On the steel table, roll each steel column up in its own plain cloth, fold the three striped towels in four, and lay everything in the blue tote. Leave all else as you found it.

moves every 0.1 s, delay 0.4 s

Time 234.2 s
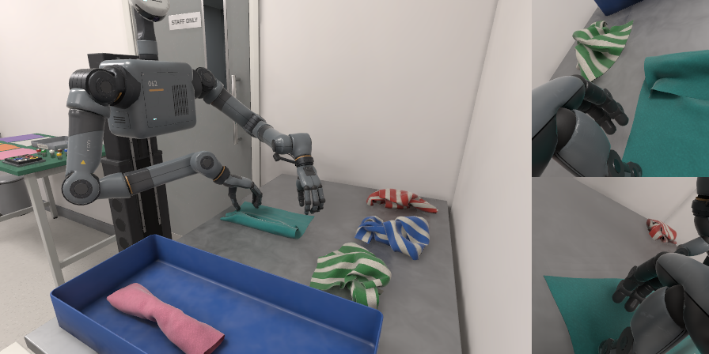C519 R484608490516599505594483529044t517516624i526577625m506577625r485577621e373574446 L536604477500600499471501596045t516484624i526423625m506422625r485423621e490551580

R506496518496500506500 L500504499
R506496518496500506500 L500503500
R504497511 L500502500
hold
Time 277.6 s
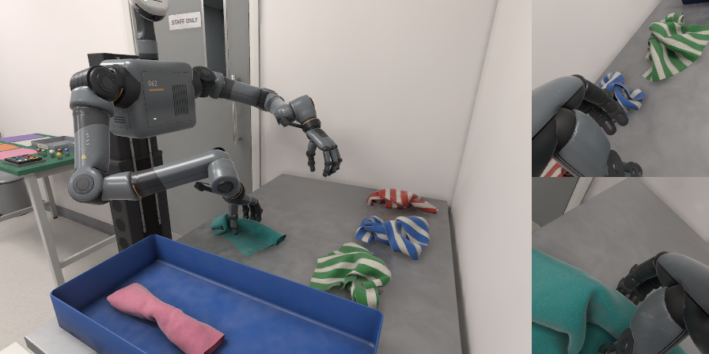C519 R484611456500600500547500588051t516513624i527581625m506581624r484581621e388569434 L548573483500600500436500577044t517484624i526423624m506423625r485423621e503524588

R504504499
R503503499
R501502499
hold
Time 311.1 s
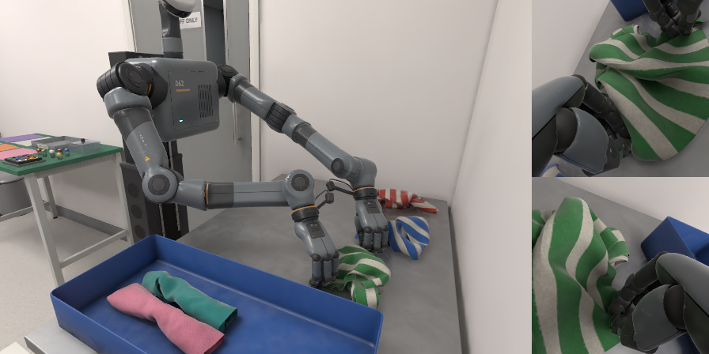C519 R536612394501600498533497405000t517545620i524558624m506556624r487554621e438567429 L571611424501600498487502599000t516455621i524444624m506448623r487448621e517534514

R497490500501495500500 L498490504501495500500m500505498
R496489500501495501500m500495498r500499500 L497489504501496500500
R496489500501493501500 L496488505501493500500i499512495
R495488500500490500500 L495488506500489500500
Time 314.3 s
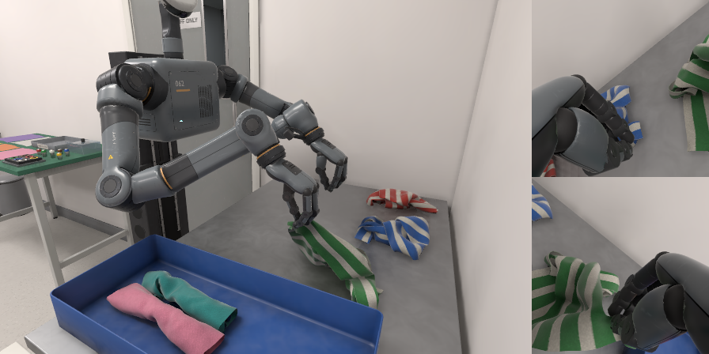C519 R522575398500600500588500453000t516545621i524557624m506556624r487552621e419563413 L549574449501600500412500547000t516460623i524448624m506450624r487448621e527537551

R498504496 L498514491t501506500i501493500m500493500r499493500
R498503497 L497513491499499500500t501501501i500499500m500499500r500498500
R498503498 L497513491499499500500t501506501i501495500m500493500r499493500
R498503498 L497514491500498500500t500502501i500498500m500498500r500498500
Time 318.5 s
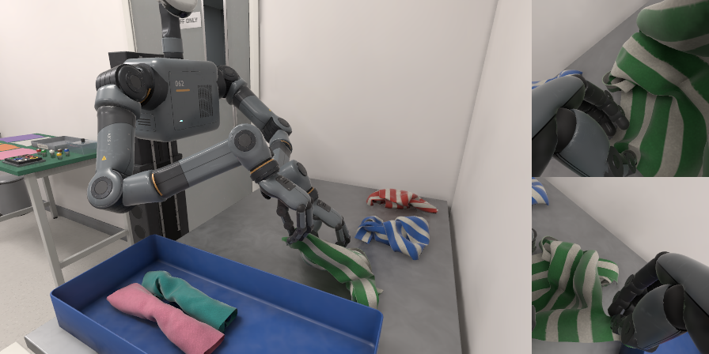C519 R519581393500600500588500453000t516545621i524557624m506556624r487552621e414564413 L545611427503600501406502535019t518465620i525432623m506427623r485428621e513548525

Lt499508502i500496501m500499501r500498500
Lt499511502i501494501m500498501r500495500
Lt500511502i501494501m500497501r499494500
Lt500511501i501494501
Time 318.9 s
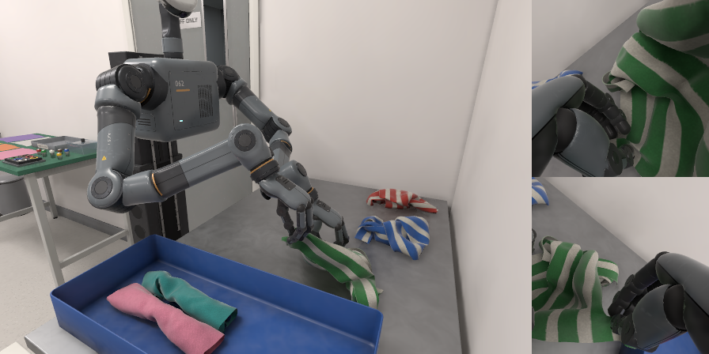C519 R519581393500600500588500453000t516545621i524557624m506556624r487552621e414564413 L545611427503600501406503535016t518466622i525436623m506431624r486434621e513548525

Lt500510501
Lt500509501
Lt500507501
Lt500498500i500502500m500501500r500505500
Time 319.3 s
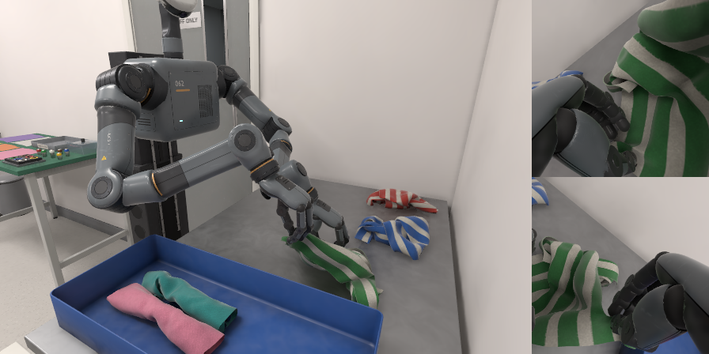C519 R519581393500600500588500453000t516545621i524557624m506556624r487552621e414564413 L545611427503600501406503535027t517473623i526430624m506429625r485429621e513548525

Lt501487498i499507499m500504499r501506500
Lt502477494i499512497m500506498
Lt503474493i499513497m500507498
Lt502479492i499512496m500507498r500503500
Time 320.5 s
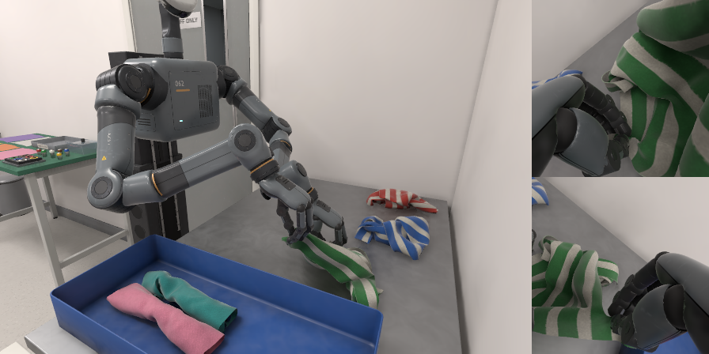C519 R519581393500600500588500453000t516545621i524557624m506556624r487552621e414564413 L545611427503600501406502535000t518453618i525440623m506438623r486438621e513548525

Lt502486494i499513495m500507498r500502500
hold
Lt502487494i499511496m500508497r500502500
Lr500502500
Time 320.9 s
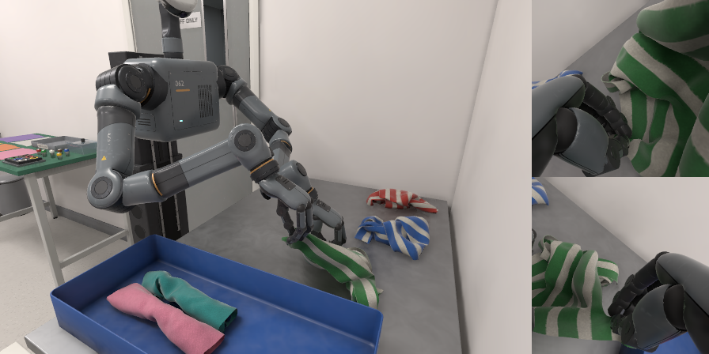C519 R519581393500600500588500453000t516545621i524557624m506556624r487552621e414564413 L545611427503600501406503535000t518452618i525442623m506441623r486442621e513548525

Lt503486493m500508497
Li499513495m500509497r500502500
hold
Lt503485493
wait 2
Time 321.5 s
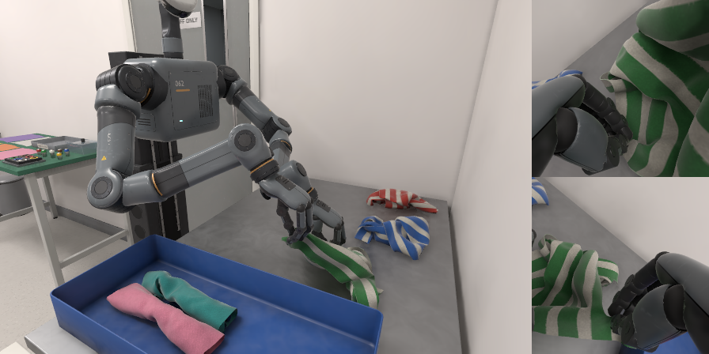C519 R519581393500600500588500453000t516545621i524557624m506556624r487552621e414564413 L545611427503600501406503535000t517451618i524445623m506442624r487446621e513548525

Li499514494m500509496r500501500
Lt503484492
hold
Lm500510496
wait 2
L500499501
L500495502500500501500
R501500501 L500490502
R501500502 L500487503499500501500e507495506
L500485505499500501500
R501500502 L500484506500500502500
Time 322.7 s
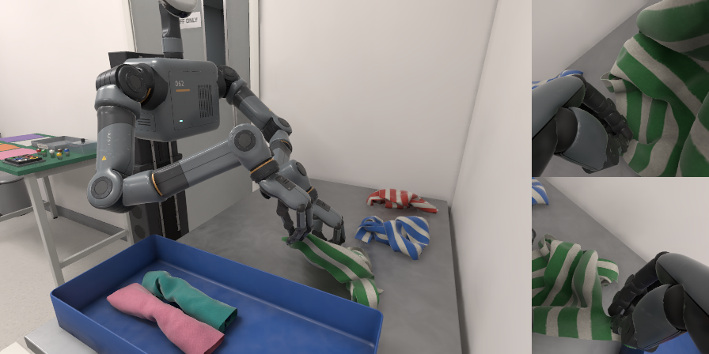C519 R519581393500600500588500453000t516545621i524557624m506556624r487552621e414564413 L545611427503600501406502535000t517450619i524445624m506442624r487448621e513548525

R501499503 L500483506
R501498503 L500481507500502500500
R501498503 L501479509500502500500
R502497504 L501476511500502500500
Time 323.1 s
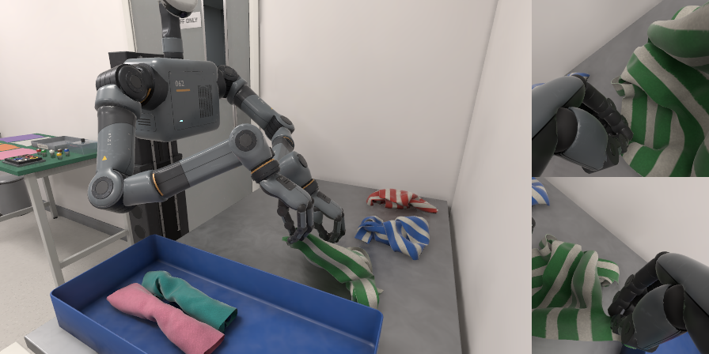C519 R519581394500600500588500453000t516545621i524557624m506556624r487552621e414565413 L545605429501600500406501535000t517450619i524444624m506442624r487448621e516547528

R502495504 L501474512500502500500e511491514
R502494505 L501474513501503500500
R501494505 L501474513
R501494505 L500474512500502501500
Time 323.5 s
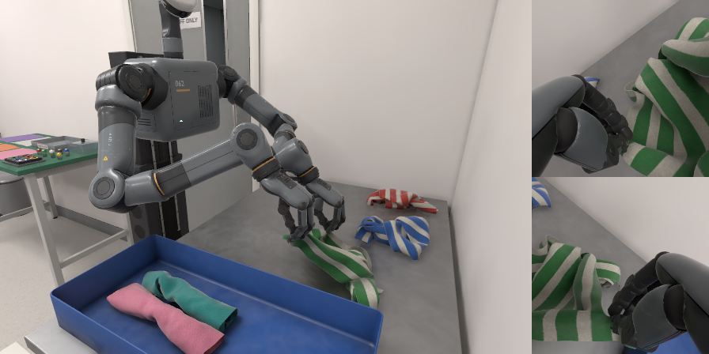C519 R519581395500600500588500453000t516545621i524557624m506556624r487552621e414565414 L545596432500600500407500537000t517450619i524444624m506442624r487448621e519545532

R501493504 L499475510500503501500
R500491504 L499476510
R499488505 L498476509500502500500
R499485505 L497477509500502500500
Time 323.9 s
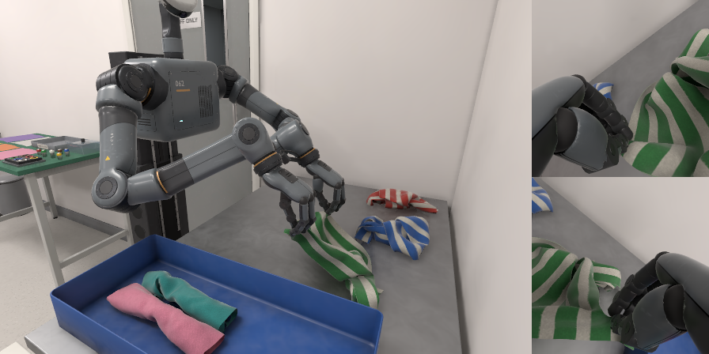C519 R520578397500600500588500453000t516545621i524557624m506556624r487552621e416565414 L545585438500600500408500540000t517450619i524444624m506442624r487448621e523542538

R498482505 L497477509500502500500
R497481506 L496477509501503500500e506490507
R497479506 L496477508501503500500e506489506
R497477506 L495477508500502500500e505491505
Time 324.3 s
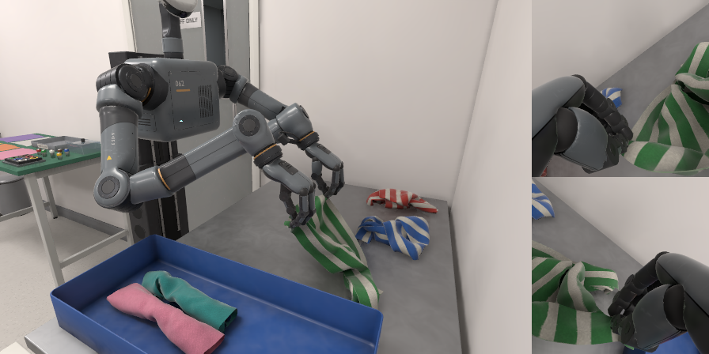C519 R520573399500600500588500453000t516545621i524557624m506556624r487552621e418564413 L545573442500600499410500543000t517450619i524444624m506442625r487448621e526539544

R497483505 L496484505500501500500
R498492502 L499493502
R500498500
L500500500
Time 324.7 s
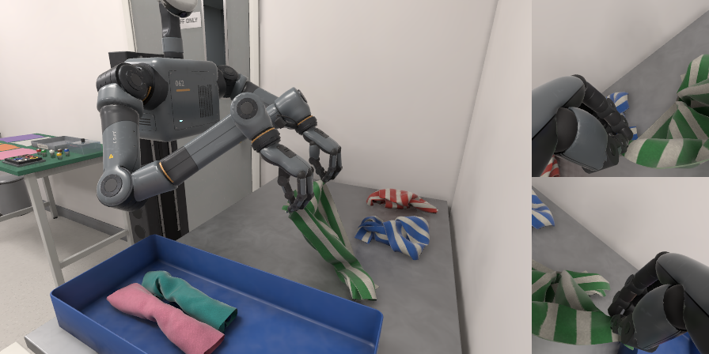C519 R519564402500600500588500453000t516545621i524557624m506556624r487552621e421562412 L543563446500600500412500547000t517450619i524444624m506442625r487448621e528535547

hold
hold
hold
hold
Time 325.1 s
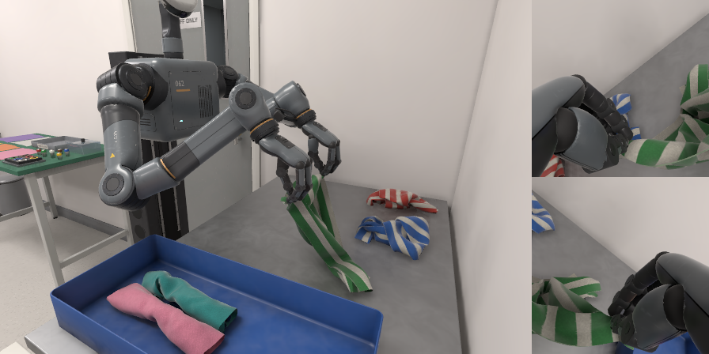C519 R519562402500600500588500453000t516545621i524557624m506556624r487552621e422562412 L542561446500600500412500547000t517450619i524444624m506442625r487448621e528534547

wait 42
R497485504500500499500 L498485505
R494471508499500498500 L495471509499500498500
R492466510499500498500 L494465511
R492467510499500498500 L493467512499500498500
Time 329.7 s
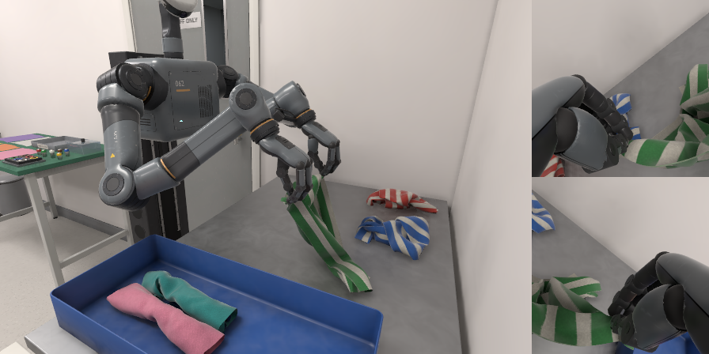C519 R519562402500600500588500453000t516545621i524557624m506556624r487552621e422562412 L542561446500600500412500547000t517450619i524444624m506442625r487448621e528534547

R494470509499500498500 L494470511499500498500
R495472508499500499500 L496473510499500498500
R495474508499500499500 L496474509e504490502
R495476509499500499500 L495476510500500499500e504490503
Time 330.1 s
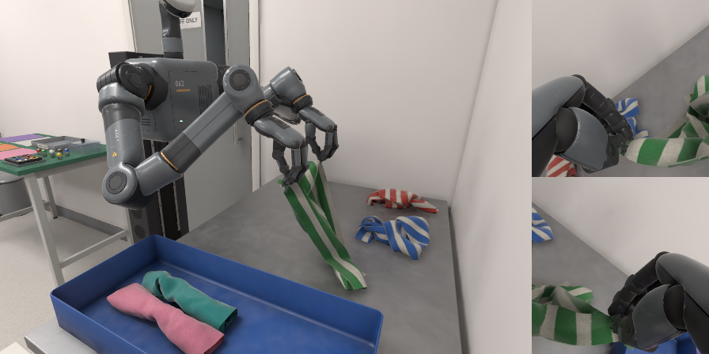C519 R516549406503600499588497453000t516545621i524557624m506556624r487552621e425560410 L540548451503600498412503547000t517450619i524444624m506442625r487448621e530531548

R495477509499500499500 L496477510500500498500e504489503
R495478509499500499500 L496478509499500498500e505485505
R495479508499500498500 L496479509e506479507
R496481508e509491495 L497481509500500499500e506476511
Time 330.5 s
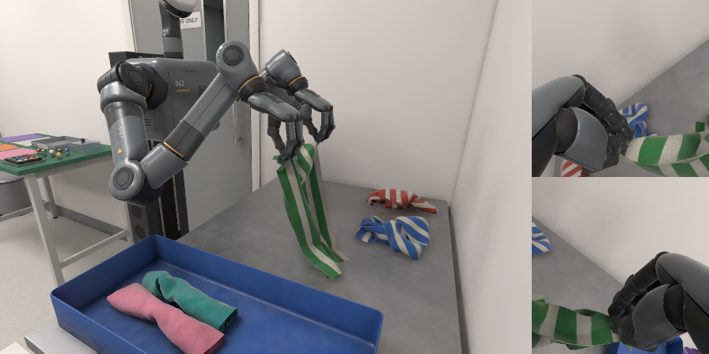C519 R514537409505600497588494453000t516545621i524557624m506556624r487552621e431557409 L538537455505600497412506547000t517450619i524444624m506442625r487448621e531527550

R496483508500500499500e504486487 L497482509499500498500e505476511
R497485507499500499500e499483483 L497484508e503484509
R498491504e498488488 L498490505
R499496502
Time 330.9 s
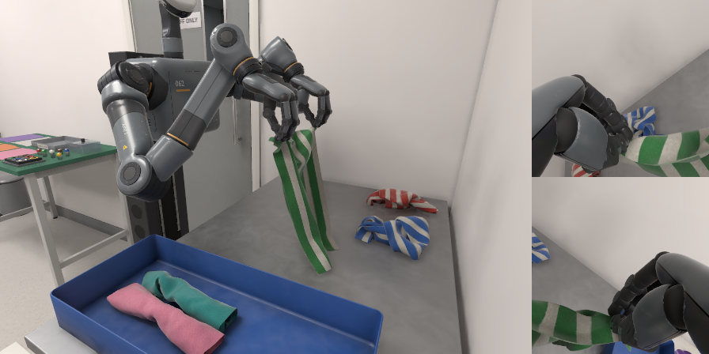C519 R512529413508600496588491453000t516545621i524557624m506556624r487552621e435555408 L537529458507600496412509547000t517450619i524444624m506442625r487448621e533522552

hold
hold
hold
hold
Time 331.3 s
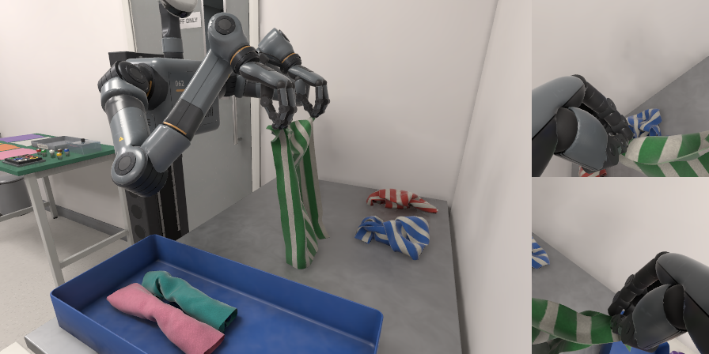C519 R511524415509599495587490453000t516545621i524557624m506556624r487552621e435549403 L536524461509599495412510547000t517450619i524444624m506442625r487448621e534515555

hold
hold
hold
hold
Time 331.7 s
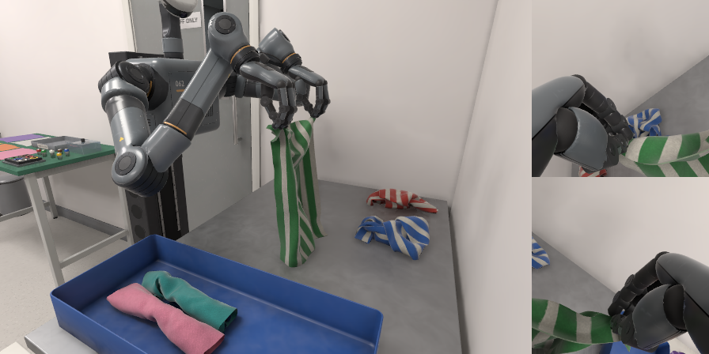C519 R511524415509599495587490453000t516545621i524557624m506556624r487552621e436548403 L536524461509599495412510547000t517450619i524444624m506442625r487448621e534515555

R500500500
hold
hold
hold
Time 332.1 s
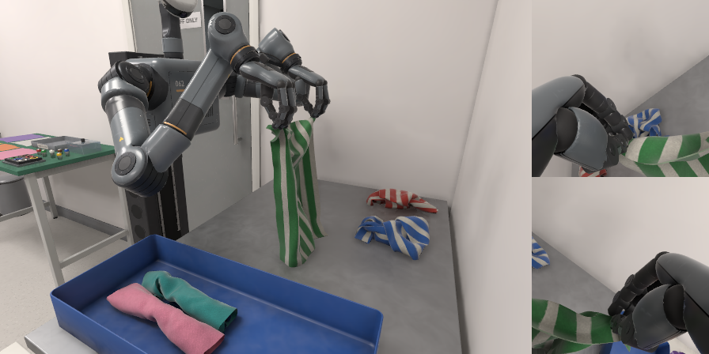C519 R511524415509599495587490453000t516545621i524557624m506556624r487552621e436549403 L536524461509599495412510547000t517450619i524444624m506442625r487448621e534515555

hold
hold
hold
hold
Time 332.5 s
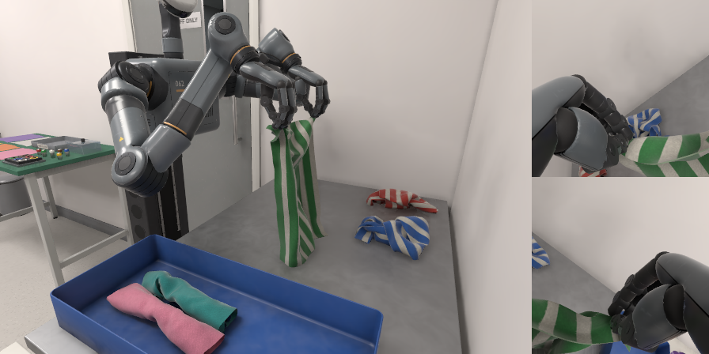C519 R511524415509599495588490453000t516545621i524557624m506556624r487552621e436549403 L536524461509599495412510547000t517450619i524444624m506442625r487448621e534515555

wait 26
B492500500
B476500500
B461500500
B454500501
B454500501
B463500501
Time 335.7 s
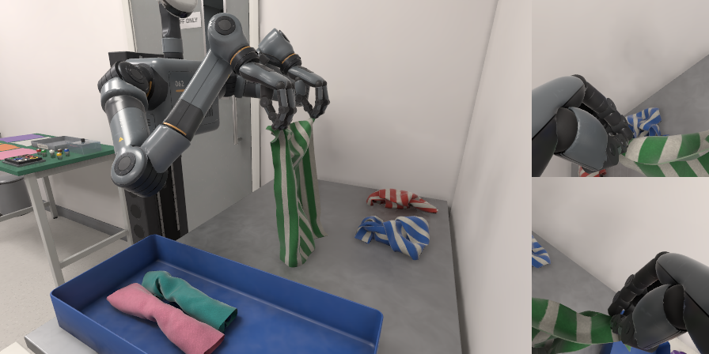C519 R509525416508600495588491453000t516545621i524557624m506556624r487552621e432549405 L534525462508600496412509547000t517450619i524444624m506442625r487448621e530515557

B478500500
hold
hold
hold
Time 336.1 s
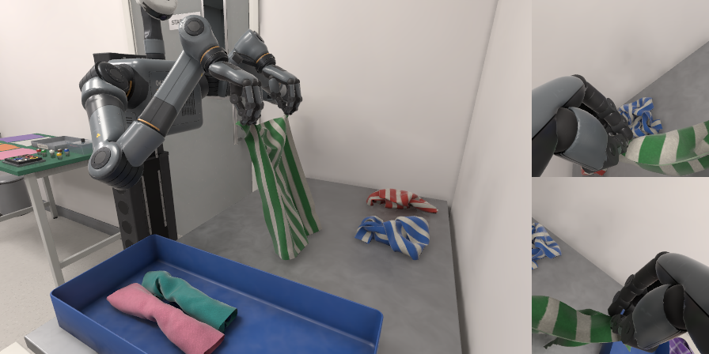C519 R491523426509599495588489453000t516545621i524557624m506556624r487552621e419549412 L515523472510599495412511547000t517450619i524444624m506442625r487448621e517515564

hold
hold
hold
hold
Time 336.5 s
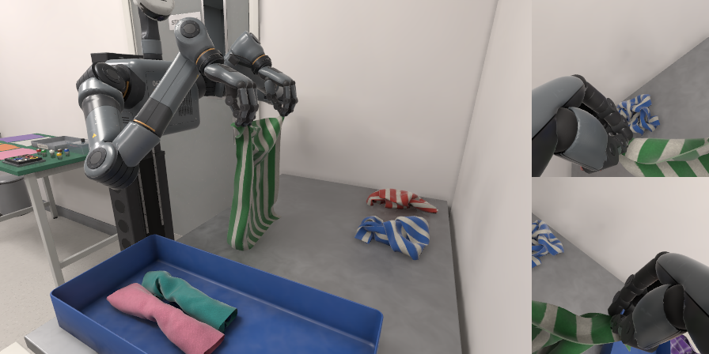C519 R491525426508600495588490453000t516545621i524557624m506556624r487552621e414549415 L515524472509600495412510547000t517450619i524444624m506442625r487448621e512515567

hold
hold
hold
hold
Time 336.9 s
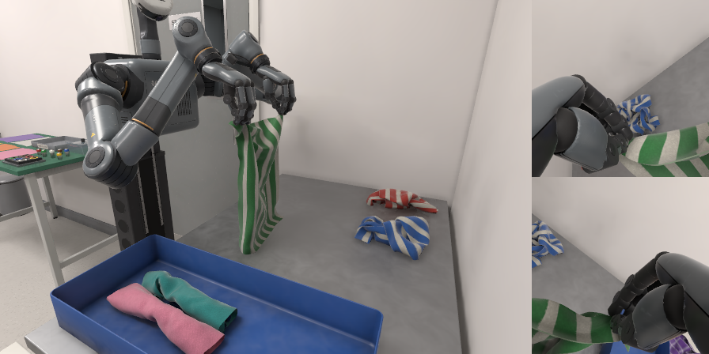C519 R489524427509599495588490453000t516545621i524557624m506556624r487552621e414549415 L514523473509599495412510547000t517450619i524444624m506442625r487448621e512515567

hold
hold
hold
hold
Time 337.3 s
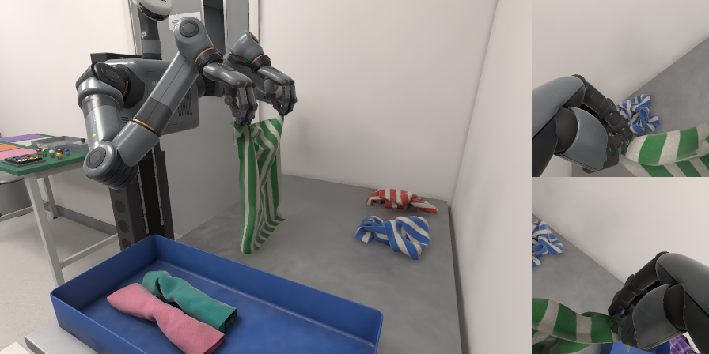C519 R490524427509599495588490453000t516545621i524557624m506556624r487552621e414549415 L514523473509599495412510547000t517450619i524444624m506442625r487448621e512515567

hold
hold
hold
hold
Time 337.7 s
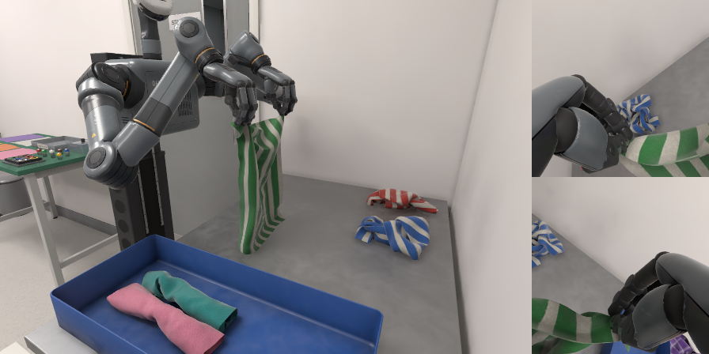C519 R490524427509599495588490453000t516545621i524557624m506556624r487552621e414549415 L514524473509599495412510547000t517450619i524444624m506442625r487448621e512515567

R499493501499502498500e498493493 L499493502499499498500e501490503
R497486502498504496500e496485487 L498486503498498496500e502481506
R496483502497505495500e496482485 L498483504498498495500e502482504
R496484502497505495500e496482486 L497484504498498495500e501489502
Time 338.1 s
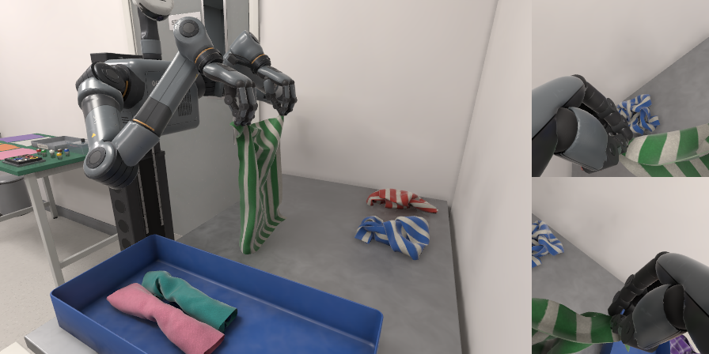C519 R490524427509599495588490453000t516545621i524557624m506556624r487552621e414549415 L514524473509599495412510547000t517450619i524444624m506442625r487448621e512515567

R496484501497505496500e497481486 L498484504497498495500
R497485501497505496500e496479486 L499484504497498495500
R497484502497505495500e496478487 L499484504498498496500e501485502
R497485502498505495500e497479489 L499485503498498496500e500479505
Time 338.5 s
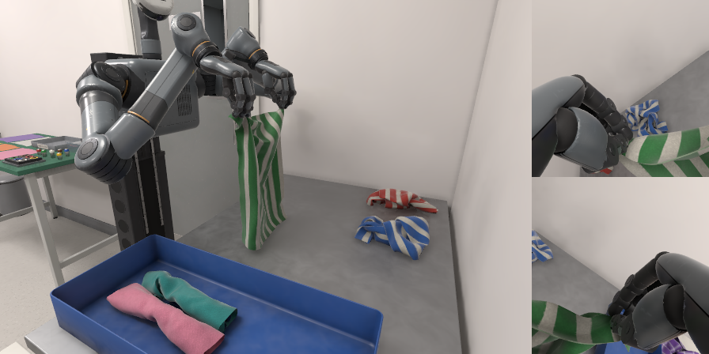C519 R489518427515598490583482448000t516545621i524557624m506556624r487552621e412542409 L514517474516598492412518544000t517450619i524444624m506442625r487448621e513508569

R497491501e498487494 L498490502e500485504
R499496500
R500499500500500500500
hold
